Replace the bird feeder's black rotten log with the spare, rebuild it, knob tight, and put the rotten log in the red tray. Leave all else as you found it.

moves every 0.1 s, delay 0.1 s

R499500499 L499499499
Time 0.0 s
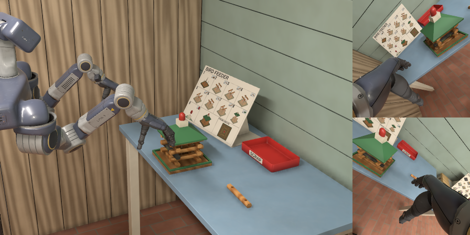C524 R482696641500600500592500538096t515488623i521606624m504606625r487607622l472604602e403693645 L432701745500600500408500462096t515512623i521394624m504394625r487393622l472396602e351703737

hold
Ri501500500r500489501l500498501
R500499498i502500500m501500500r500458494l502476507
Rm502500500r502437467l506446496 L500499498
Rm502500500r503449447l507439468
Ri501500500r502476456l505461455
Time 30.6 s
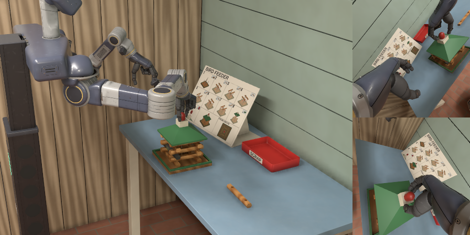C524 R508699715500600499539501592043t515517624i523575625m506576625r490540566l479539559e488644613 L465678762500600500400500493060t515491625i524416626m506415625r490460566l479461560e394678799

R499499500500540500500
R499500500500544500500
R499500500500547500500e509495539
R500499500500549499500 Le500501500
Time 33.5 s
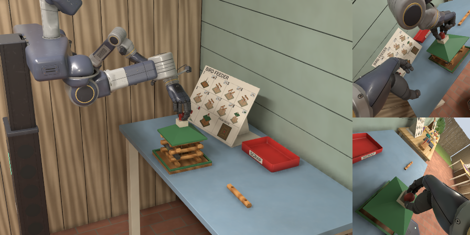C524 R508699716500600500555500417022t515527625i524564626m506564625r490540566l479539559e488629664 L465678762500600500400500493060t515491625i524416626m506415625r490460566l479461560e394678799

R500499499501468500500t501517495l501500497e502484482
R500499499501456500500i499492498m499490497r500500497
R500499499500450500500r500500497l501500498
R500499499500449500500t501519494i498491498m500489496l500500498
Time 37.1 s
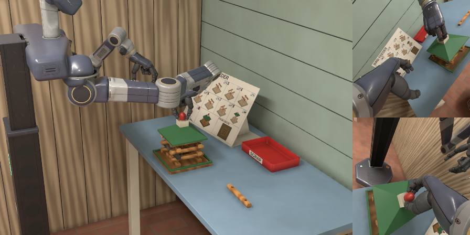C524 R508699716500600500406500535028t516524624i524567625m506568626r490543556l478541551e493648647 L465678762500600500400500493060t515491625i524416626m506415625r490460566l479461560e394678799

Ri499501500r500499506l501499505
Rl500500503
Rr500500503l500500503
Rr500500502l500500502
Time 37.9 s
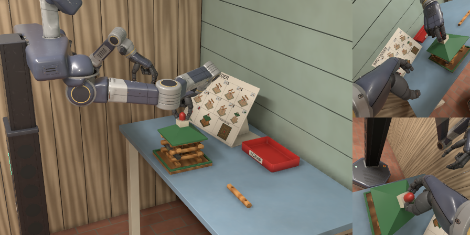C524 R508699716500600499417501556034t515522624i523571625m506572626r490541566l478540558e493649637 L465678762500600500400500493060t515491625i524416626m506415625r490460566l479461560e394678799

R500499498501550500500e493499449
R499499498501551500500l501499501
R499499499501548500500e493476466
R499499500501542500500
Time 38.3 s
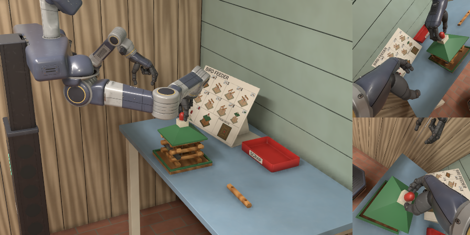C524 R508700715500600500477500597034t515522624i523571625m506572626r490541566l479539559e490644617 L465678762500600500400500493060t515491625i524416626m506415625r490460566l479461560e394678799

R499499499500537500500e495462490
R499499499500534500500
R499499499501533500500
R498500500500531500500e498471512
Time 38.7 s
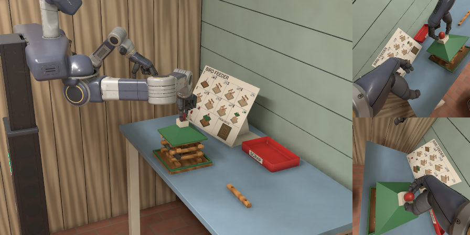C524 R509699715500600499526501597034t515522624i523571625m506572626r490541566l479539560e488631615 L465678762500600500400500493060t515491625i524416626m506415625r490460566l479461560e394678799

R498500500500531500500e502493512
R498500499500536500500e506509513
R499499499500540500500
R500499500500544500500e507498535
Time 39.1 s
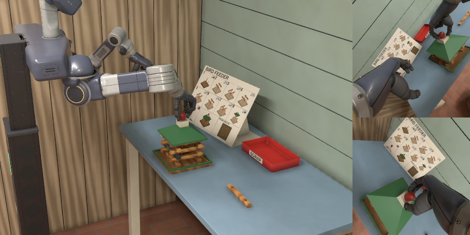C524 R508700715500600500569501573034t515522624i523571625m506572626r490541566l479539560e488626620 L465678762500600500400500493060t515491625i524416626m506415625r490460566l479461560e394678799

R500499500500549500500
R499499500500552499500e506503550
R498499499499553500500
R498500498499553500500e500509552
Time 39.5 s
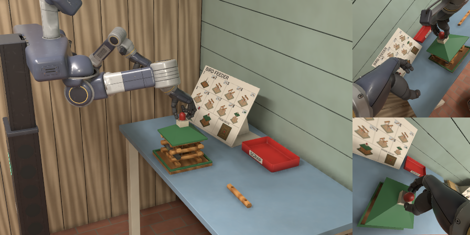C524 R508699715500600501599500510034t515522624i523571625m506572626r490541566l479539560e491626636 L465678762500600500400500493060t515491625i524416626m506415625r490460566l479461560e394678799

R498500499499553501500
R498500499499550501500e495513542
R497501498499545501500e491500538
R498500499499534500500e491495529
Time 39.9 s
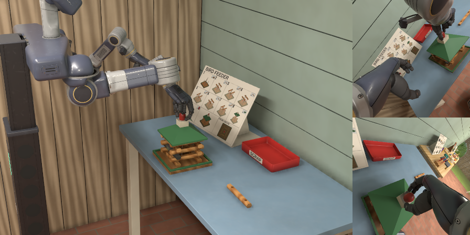C524 R508700715500600501572500431034t515522624i523571625m506572626r490541566l479539560e489630660 L465678762500600500400500493060t515491625i524416626m506415625r490460566l479461560e394678799

R498498500500516500500
hold
R499500498500500500500
R500500498
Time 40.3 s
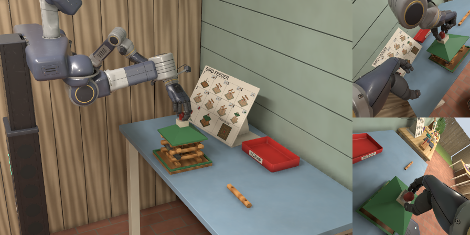C524 R508699715500600500555500417034t515522624i523571625m506572626r490541566l479539560e488629663 L465678762500600500400500493060t515491625i524416626m506415625r490460566l479461560e394678799

Rt500505500i500496500m500494499
R500499500
R501499500500500501500t500505500i500496500m500494500
Rt500505500i500496500m500495500
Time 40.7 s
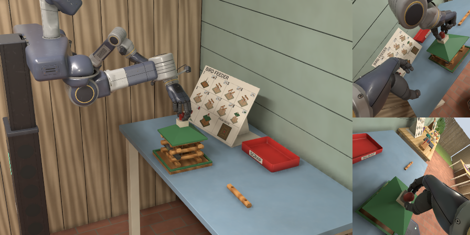C524 R508699715500600500555500417026t515526625i523568625m506567625r490541566l479539560e488629663 L465678762500600500400500493060t515491625i524416626m506415625r490460566l479461560e394678799

Rt500502500i500496500m500495500
Rt500499500i500496500m500499500
Ri500495500
Rt501510497i500497499m500496498r500500499l500500499
Rt502520494i499494498m500491496r500500497l500500497
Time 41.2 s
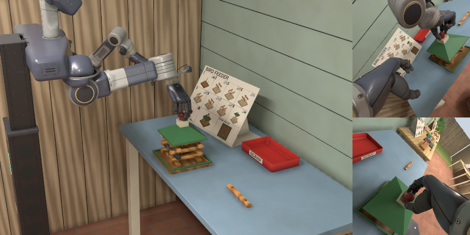C524 R508699715500600500555500417022t515527625i524563626m506564626r490541566l479539560e488629663 L465678762500600500400500493060t515491625i524416626m506415625r490460566l479461560e394678799

Rt502521494l501500497
R499499499500492499500i499493498m500491497r500500497
R499499499500477500500t501518495r500500497l501501497e502491487
R500499498500463500500
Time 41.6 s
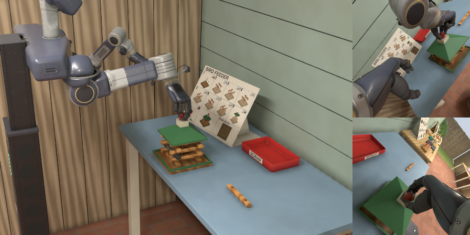C524 R508699716500600500568500427019t516529624i524563625m506564625r490540562l479539556e488627661 L465678762500600500400500493060t515491625i524416626m506415625r490460566l479461560e394678799

R500499498501454500500r500500497l500500498e504484467
R500499499501450500500t500519494i498492497m499490496r500500497l500500498
R500499499500448500500l500500498e502488455
R500499499500448500500t501522493i498491497m500489495r499501497l500501498
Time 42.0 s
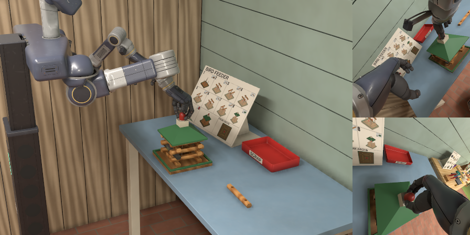C524 R508699716500600500598500482019t516529624i524563625m506563625r491540559l479540553e490623649 L464678762500600500400500493060t515491625i524416626m506415625r490460566l479461560e394678799

R500499499501448500500t501524492i499490497m500488495e497496450
R500499499501450500500t501525491l500501499
R500499499501455500500r500501499l500501499e495503462
R499500500501460501500t500525491i498489496
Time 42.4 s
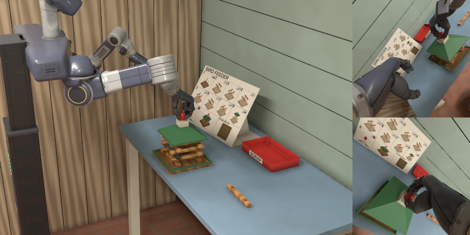C524 R508699715500600499584501555019t517530624i524563625m506563625r490541557l479541552e489620629 L465678762500600500400500493060t515491625i524416626m506415625r490460566l479461560e394678799

R499499500501464500500
R500499500501467500500r500501499
R500499500501468500500t500524492i498490497
R500499500501467500500t499517495i499493498m500491497r500501499
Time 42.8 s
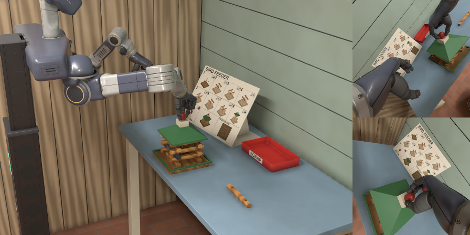C524 R508699715500600499544501590019t516530624i524563625m506563625r490542556l478541551e488624618 L465678762500600500400500493060t515491625i524416626m506415625r490460566l479461560e394678799

R500499500500466500500
R500499500500464500500t499520494i499492498m500490496
R499499500500460500500t500523492i498491497m500488495
R499499500500455500500t500525490i498489496m500487494e508527529
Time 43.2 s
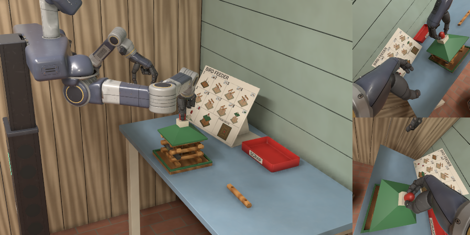C524 R508699715500600500485500599019t516529624i524563625m506563626r490543556l478541551e490644617 L465678762500600500400500493060t515491625i524416626m506415625r490460566l479461560e394678799

R499500500500451500500t500525491
R499500500500448500500e508508550
R498499500500449500500
R498499500499455500500e503493555
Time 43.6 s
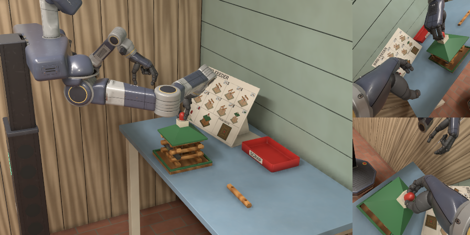C524 R508699716500600501421499562019t516530624i524563625m506563625r490543556l478541551e493649636 L465678762500600500400500493060t515491625i524416626m506415625r490460566l479461560e394678799

R498499500499466500500
R498499500499483499500
hold
R498499499499499500500
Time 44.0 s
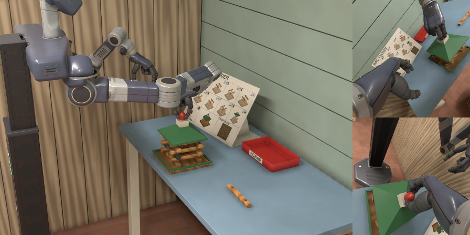C524 R508699716500600501407500535019t516529624i524563625m506563625r490543556l478541551e493647646 L465678762500600500400500493060t515491625i524416626m506415625r490460566l479461560e394678799

hold
Rt498518494i499493498m499490496
Rt499510497i499496499m500495498
Rt500501500i500499500m500499500
Rt500499500i500501500m500501500
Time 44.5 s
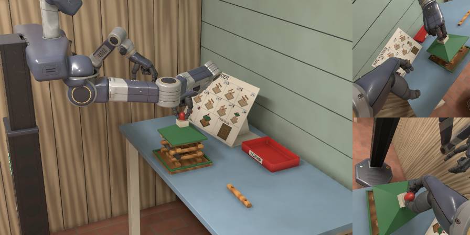C524 R508699716500600500406500535020t516528624i524563625m506563625r490543556l478541551e493647647 L465678762500600500400500493060t515491625i524416626m506415625r490460566l479461560e394678799

Rt500498500i500503500m500503500
R499500499t500498500i500504500m500504500
Rt500496500i500506500m500507500r500499502l500499501
Rt499496500m500505500r500499504l500499503
Rt499497500i500503500l500499503
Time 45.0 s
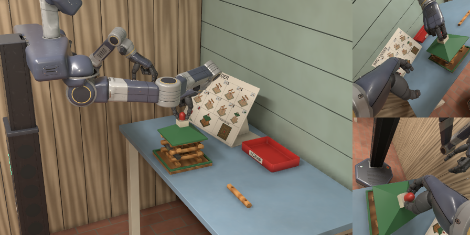C524 R508699716500600500406500535030t516524625i524568625m506569626r490542557l478541552e493647647 L465678762500600500400500493060t515491625i524416626m506415625r490460566l479461560e394678799

Rt499499500r500499506l501499505
Rl500499503
Rr500500504l500500503
Rr500500502l500500502
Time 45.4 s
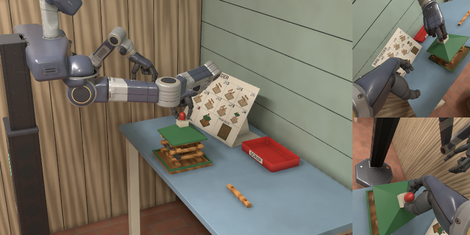C524 R508699716500600500406500535034t515522625i524570625m506571626r490541563l479540556e493647647 L465678762500600500400500493060t515491625i524416626m506415625r490460566l479461560e394678799

R499499499500507500500r500500502
R499499499500523500500l501500502
R500500499500538499500e500503458
R500499498500547499500r500499501l500500501
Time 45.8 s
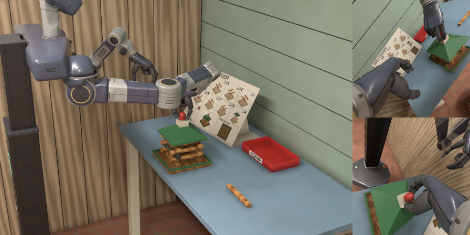C524 R508699716500600499413500549034t515522625i524570625m506571626r490541565l478540558e493648642 L465678762500600500400500493060t515491625i524416626m506415625r490460566l479461560e394678799

R499498498501550500500e493499449
R499499499501551500500e491490454
R499499499501548500500e492477465
R499499500501542500500e493467478
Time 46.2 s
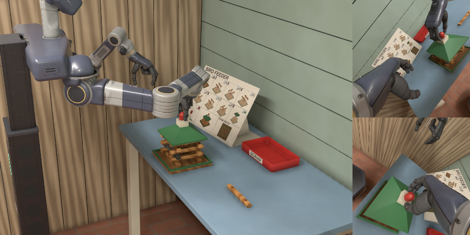C524 R508699715500600499468501595034t515522625i524570625m506571626r490540566l478540559e491646621 L465678762500600500400500493060t515491625i524416626m506415625r490460566l479461560e394678799

R499499500501537500500
R498500499501534500500e495458501
R498499499501532500500e495458508
R498499499500531500500e498476510
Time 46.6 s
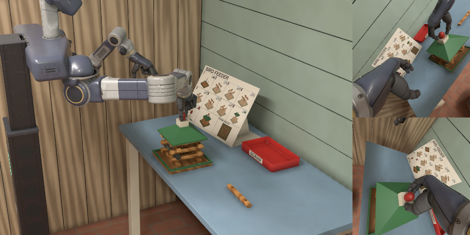C524 R508699715500600500531500595034t515522625i524570625m506571626r490540566l478539559e487625617 L465678762500600500400500493060t515491625i524416626m506415625r490460566l479461560e394678799

R498500500500531500500e503500510
R499499500500533500500
R500499499500537500500
R500499500500540500500
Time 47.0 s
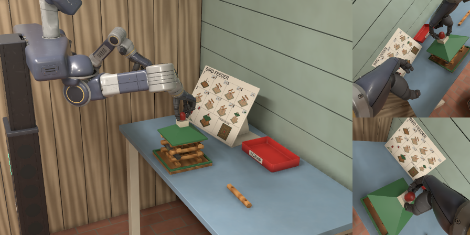C524 R508699715500600500572500569034t515522625i524570625m506571626r490540566l478539559e489623623 L465678762500600500400500493060t515491625i524416626m506415625r490460566l479461560e394678799

R499499500500546500500e507500539
R499499500500551500500e505499550
R499499500499552500500
R499500499499553500500e501509552
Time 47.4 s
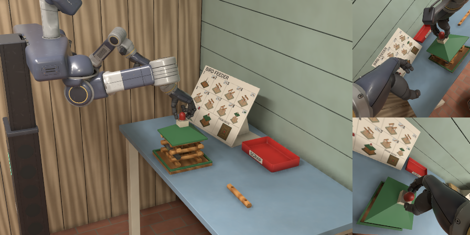C524 R508699715500600501599500516034t515522625i524570625m506571626r490540566l478540559e490623636 L465678762500600500400500493060t515491625i524416626m506415625r490460566l479461560e394678799

R498501499499553500500
R497501499499552501500e496515544
R497501498499547501500e493509538
R498500498499538501500e492502530
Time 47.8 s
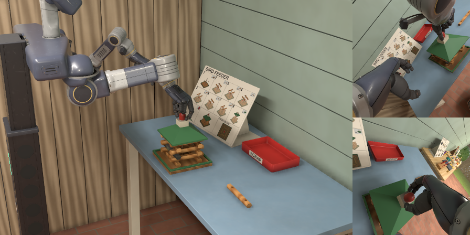C524 R508699715500600501575500434034t515522625i524570625m506571626r490540566l478540559e489628660 L465678762500600500400500493060t515491625i524416626m506415625r490460566l479461560e394678799

R498499499500521500500
R499499499500507500500
hold
hold
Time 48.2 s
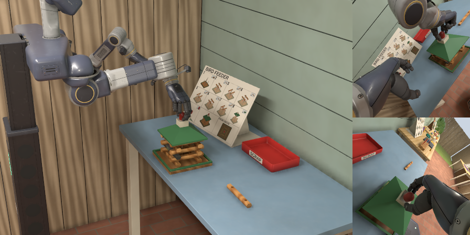C524 R508699715500600500555500416034t515522625i524570625m506571626r490540566l478540559e488629664 L465678762500600500400500493060t515491625i524416626m506415625r490460566l479461560e394678799

R500499500t500506500i500496501m500495500
R501499500500500500500
R501499500t500506500i500495500m500494500
Rt500501500i500493500m500494500
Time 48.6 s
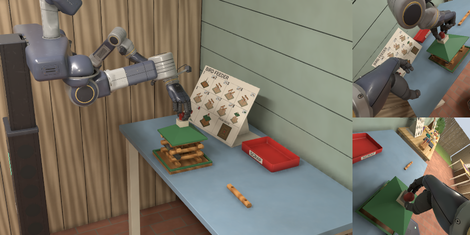C524 R508699716500600500555500416026t515526625i524567626m506567626r490540566l478539559e488629664 L465678762500600500400500493060t515491625i524416626m506415625r490460566l479461560e394678799

Ri500493500m500494500
Ri500496500m500499500
Rt501512497i499496498m500496498r500500499l501500499
Rt502523493i498493496m500492496r500500497l501500498
